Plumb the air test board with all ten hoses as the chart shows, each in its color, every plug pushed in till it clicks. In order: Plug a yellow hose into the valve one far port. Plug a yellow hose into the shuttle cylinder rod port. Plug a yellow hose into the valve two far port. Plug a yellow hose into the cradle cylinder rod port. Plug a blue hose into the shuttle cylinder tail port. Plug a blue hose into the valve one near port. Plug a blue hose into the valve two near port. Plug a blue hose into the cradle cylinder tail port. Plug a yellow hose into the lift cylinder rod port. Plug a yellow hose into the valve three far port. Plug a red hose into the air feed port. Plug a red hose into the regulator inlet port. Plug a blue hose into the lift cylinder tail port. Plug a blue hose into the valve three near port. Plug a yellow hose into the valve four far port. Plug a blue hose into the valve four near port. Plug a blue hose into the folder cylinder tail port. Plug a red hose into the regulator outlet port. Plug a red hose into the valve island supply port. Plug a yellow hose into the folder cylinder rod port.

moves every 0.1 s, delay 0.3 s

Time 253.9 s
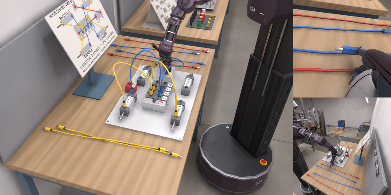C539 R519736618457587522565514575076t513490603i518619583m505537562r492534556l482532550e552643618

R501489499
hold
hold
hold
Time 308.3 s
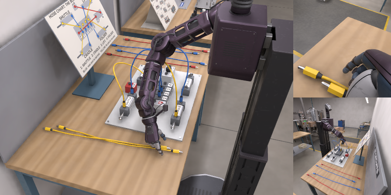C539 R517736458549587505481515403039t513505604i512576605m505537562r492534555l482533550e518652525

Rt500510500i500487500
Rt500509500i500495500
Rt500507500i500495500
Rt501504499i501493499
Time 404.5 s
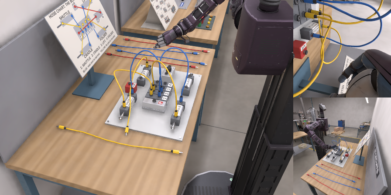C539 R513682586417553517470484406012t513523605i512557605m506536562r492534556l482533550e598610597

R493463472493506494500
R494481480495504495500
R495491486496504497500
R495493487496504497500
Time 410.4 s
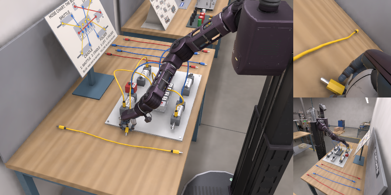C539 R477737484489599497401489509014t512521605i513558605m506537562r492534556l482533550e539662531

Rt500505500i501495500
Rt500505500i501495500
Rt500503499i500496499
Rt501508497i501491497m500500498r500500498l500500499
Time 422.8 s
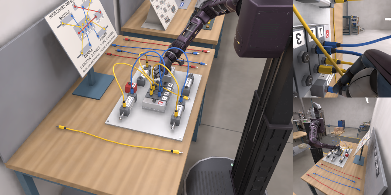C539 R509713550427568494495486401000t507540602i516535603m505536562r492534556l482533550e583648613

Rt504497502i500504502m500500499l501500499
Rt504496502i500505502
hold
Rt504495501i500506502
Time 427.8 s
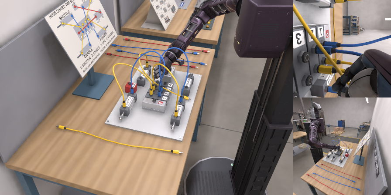C539 R509713550427568494495486401000t508538602i517536603m505536559r492534553l482534548e583648613

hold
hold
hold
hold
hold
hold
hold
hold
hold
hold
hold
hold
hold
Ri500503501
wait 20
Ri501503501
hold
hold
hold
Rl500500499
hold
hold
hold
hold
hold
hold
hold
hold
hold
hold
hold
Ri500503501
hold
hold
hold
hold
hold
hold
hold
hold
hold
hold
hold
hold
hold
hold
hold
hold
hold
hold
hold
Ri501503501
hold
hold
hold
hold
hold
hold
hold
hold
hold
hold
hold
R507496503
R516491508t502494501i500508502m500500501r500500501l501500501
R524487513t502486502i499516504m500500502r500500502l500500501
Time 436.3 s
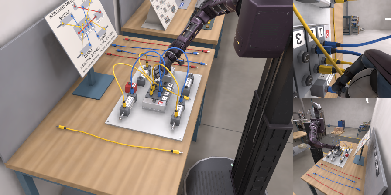C539 R509713550427568494495486401000t508538602i518536603m505536559r492534553l482534547e583648613

R530484516t502482501i499521503m500500503
R536482519i499522503r500500502l500500501
R541481520t501492500i499512499
R545482520t501497501
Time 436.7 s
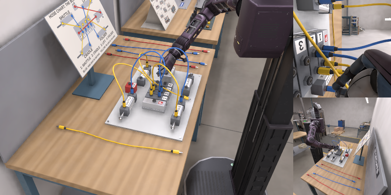C539 R518708556427568494495486401002t509527604i517547607m505536561r492534554l482534548e591643618

R546484518500500498500t502499501i499501499
R544490513502500491500i498500500r500499500l500499501
R539496507503499483500i498500500
R527501501503499483500
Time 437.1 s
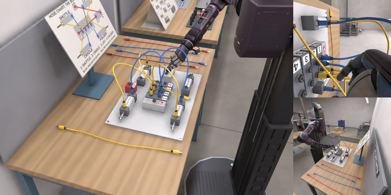C539 R536701564427568494495486401015t510520604i516559606m505536562r492534555l482534549e604629624

R513502497502500487500i499500499
R506503495502501489500t501501500i499500499
R506503495502500490500
R506504494502500490500i499500500e497502500
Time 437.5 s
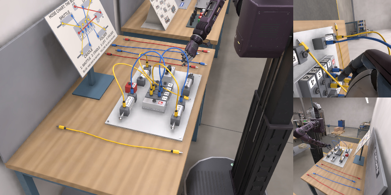C539 R547701566442582496493491401015t512520604i514559606m505536562r492533555l482533550e604619625

R506505492501499487500e493505499
R505508487502499481500e488514497
R503513480504499475500e482526495
R499518472505500472500
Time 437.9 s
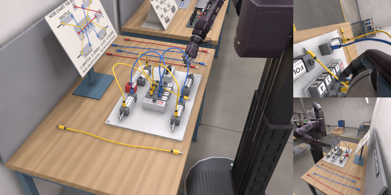C539 R550703565456590499492494400015t512520604i513559605m505536562r492533555l482533550e603621625

R495521466505500474500
R492524461504500479500
R490526460503500485500
R491525465502500492500
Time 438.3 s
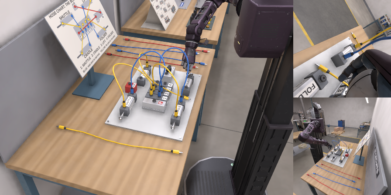C539 R551710555490599503492503400015t512520604i513559605m505536562r492533555l482533550e593635621

R493521472
R495517479
R497513485
hold
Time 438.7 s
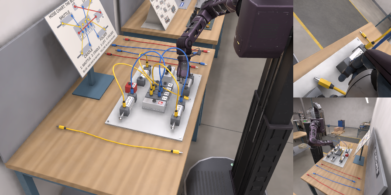C539 R548720541504600506493506400015t512520604i513559605m505536562r492533555l482533550e582651611

R500502497
hold
hold
hold
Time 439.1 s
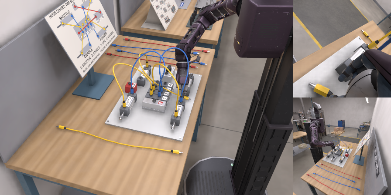C539 R547723537504600506493506400015t512520604i513559605m505536562r492533555l482533550e581655608

hold
R499500500
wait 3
R501508498503501499500
R503515497506502497500
R504519495508502497500
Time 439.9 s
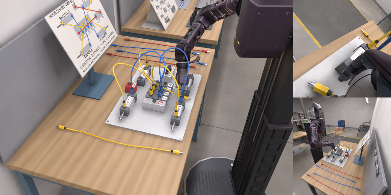C539 R547723538504600506493506400015t512520604i513559605m505536562r492533555l482533550e581655608

R503518495508501497500
R502518498505501498500
R502516501
R502510501
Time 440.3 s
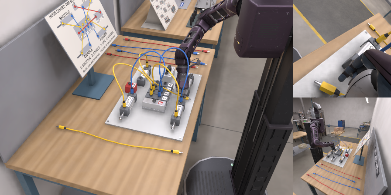C539 R548730537508599515491516402015t512520604i513559605m505536562r492533555l482533550e579659604

hold
hold
R500500499
hold
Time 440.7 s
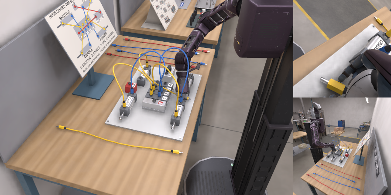C539 R548735537509598517491517402014t512520604i513559605m505536562r492533555l482533550e579661602

hold
R501498499
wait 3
Rt500504500i500495500
hold
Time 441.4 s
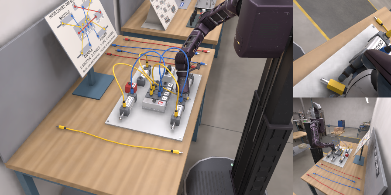C539 R549734537509598517491518402014t512520604i513559605m505536562r492533555l482533550e579661602

Rt500504500i500495500
Rt500504500i500495500
Ri500495500
Rt500504500i500495500
Rt500504500i501494500
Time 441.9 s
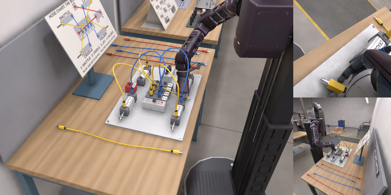C539 R549734537509598517491517402008t513524604i513554605m505536562r492533555l482533550e579661602

Rt500503499i500496499
Rt501508498i502492497m500500498r500501499l501500499
Rt501513495i502487494m500500497r500500497l501500498
Ri502488495
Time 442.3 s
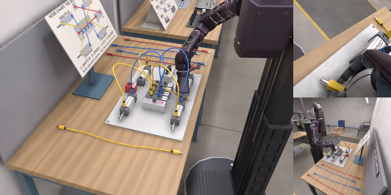C539 R549734537509598517491517402004t513526605i513550606m505536562r492533555l482533550e579661602

Rt502515495i502488495m500500497l501500498
Ri502488496m500500497r500500498l501500498
Rr500500498
Rm500500497r500500498l500500498
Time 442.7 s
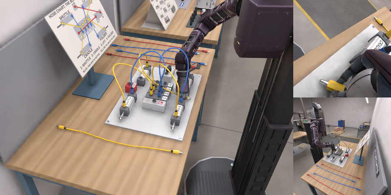C539 R549734537509598517491517402003t512527604i513548605m505536560r492533553l483533548e579661602

Rt502517494i503484493r500500498l500500498
Rt503526488i505475487m500500497r500500498
R500499499t504530485i506471483
Rt505531485r499501498l500501499
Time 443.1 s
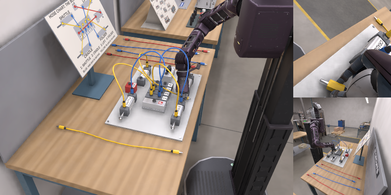C539 R549734537509598517491517402003t513528604i513549605m505537556r492533551l483533546e579661602

R500499499m500501498
R500495499l500501499
R500488499r500501499l500501499
R500471499
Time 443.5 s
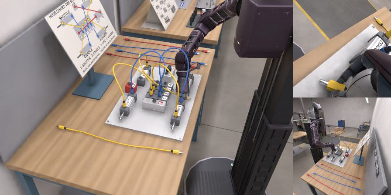C539 R549734537509598517491517402002t512528604i514548605m505537554r492534549l482533544e579661602

R500458498
R500467499
hold
hold
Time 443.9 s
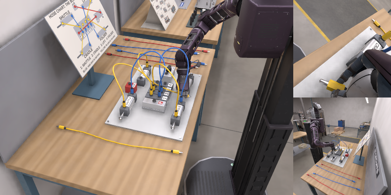C539 R549726537508598517491517402002t512528604i514548605m505538553r492535548l482534543e579657606

hold
hold
hold
hold
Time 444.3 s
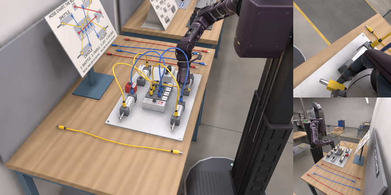C539 R549720537509598517491518402002t512528604i514548605m505538553r492535548l482534543e579655606

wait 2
R501495505
R502489513
R502484520
R501481525
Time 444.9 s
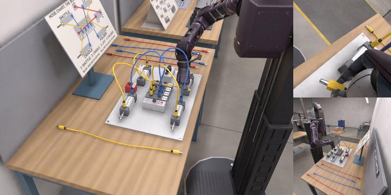C539 R549720537509598517491517402002t512528604i514548605m505538553r492535548l482534543e579655607

R500478531
R499476536
R497475537500500503500
R495474536499499507500
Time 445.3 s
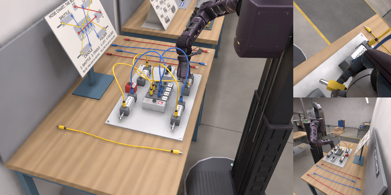C539 R549714546508598517491517402002t512528604i514548605m505538553r492535548l482534543e583646614

R492476531497499514500t507531484i506472484r500501499l500501499
R490479525495499520500
R489482518494499523500
R489486511493498524500
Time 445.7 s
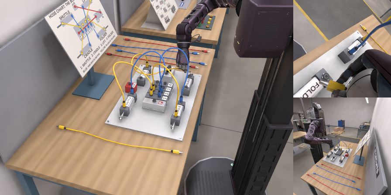C539 R547703561502599516490516402002t511528604i514548605m505538553r492535548l482534543e591632622

R488490504493498525500
R488493500494498525500
R488496497494499522500
R487498494494499520500
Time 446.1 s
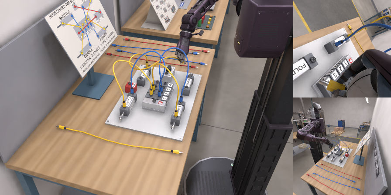C539 R542697568470595507489503401002t512528604i513548605m505538553r492536547l482535542e600620625

R486501491495499518500
R487503490497499514500e501517497
R487505489498499511500e505525496
R488506490498499509500e509530494
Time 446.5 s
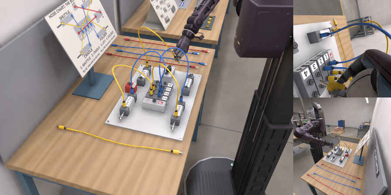C539 R536695567443582499492492401002t512528604i513548605m505538553r492536547l482535542e601620625

R487505489498499509500
R482510486498500507500
R474517481499500505500
R467522477
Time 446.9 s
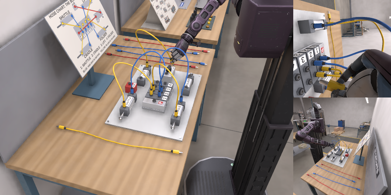C539 R530697563431572495494488401002t512528604i513548605m505538553r492536547l482535542e604631623

R467524478
R472522482
R477520486500500500500
R483516490
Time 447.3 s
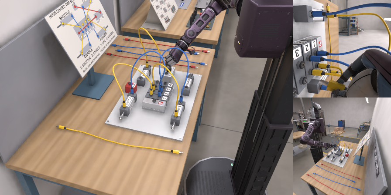C539 R520704557427568494495486401002t512528604i513548605m505538553r492536547l482535542e593643618

R487513492
R492507495
hold
R500500499
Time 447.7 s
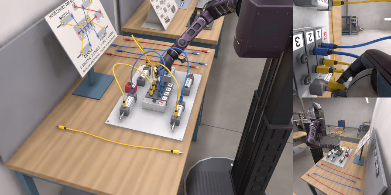C539 R511712552427568494495486401002t512528604i513548605m505538553r492536547l482535542e588652612

hold
hold
Rt507531484i506472485
hold
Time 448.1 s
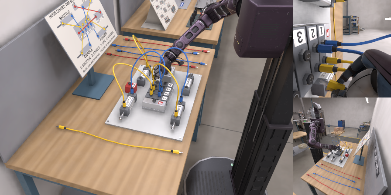C539 R509713551427568494495486401002t512528604i513548605m505538553r492536547l482535542e588653611

hold
hold
hold
hold
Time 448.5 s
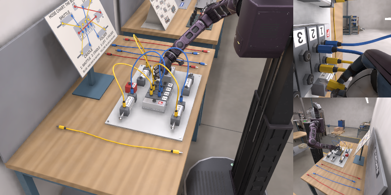C539 R509713551427568494495486401002t514529604i513549605m505538553r492536547l482535542e588653611

R499504492502500500500t503529485i506471484
R498508493505500500500e466477502
R498507499506500500500e468475503
R499503504e485485503
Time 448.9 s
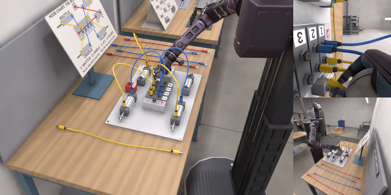C539 R509713551427568494495486401001t516530604i513549605m505538553r492536547l482535542e585652611

R502501501
hold
Rt501529485i506470483
hold
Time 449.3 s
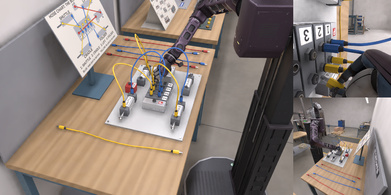C539 R508716551427568498495492400001t516529604i513549605m505538553r492536547l482535542e577645612

R500500498
hold
R501500497
hold
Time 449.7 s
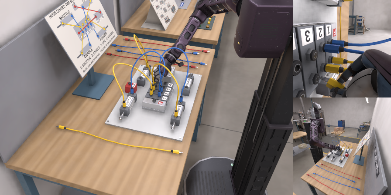C539 R509716551427568498495492400001t515529604i513549606m505538553r492536547l482535542e577645612

hold
R500499499
hold
hold
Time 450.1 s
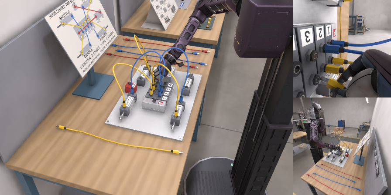C539 R509716550427568498495492400001t515529604i514549606m505538553r492536547l482535542e577645612

hold
hold
hold
hold
